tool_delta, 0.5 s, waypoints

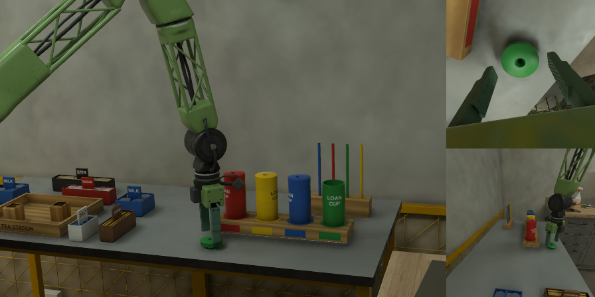R -64 639 1672, 0 100 0, 33 0 -94, 78. Base. Camera 675, -1 24 97, 100 5 0

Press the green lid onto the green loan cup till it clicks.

R501500520501500499500 B500500500
